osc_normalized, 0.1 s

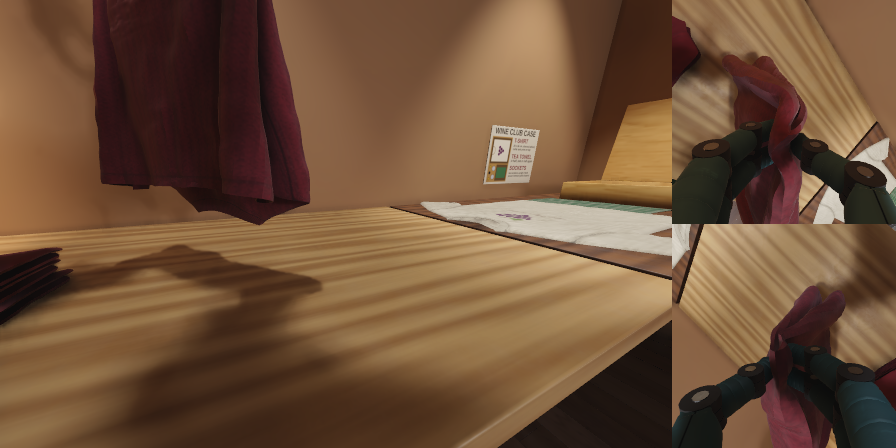R 469 109 428, 34 -16 -93, -84 39 -38, 3, tips 0 -13 146, 12 7 148, -12 7 148. L 555 299 429, 35 -16 -92, 84 -38 39, 3, tips 0 11 146, 12 -9 148, -12 -9 147. Base. Head 0 14. Camera 190 0 165, 97 0 -24, 0 -100 0

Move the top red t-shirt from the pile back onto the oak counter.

[-0.105, 0.061, -0.029, 0.017, 0.044, -0.077, 1.00, 0.000, 0.000, 0.000, 0.000, 0.000, 0.000, 0.000, 0.000, 0.000, -0.045, 0.033, -0.024, 0.024, 0.055, -0.084, 1.00, 0.000, 0.000, 0.000, 0.000, 0.000, 0.000, 0.000, 0.000, 0.000, 0.000, 0.000, 0.000, 0.000, 0.000]
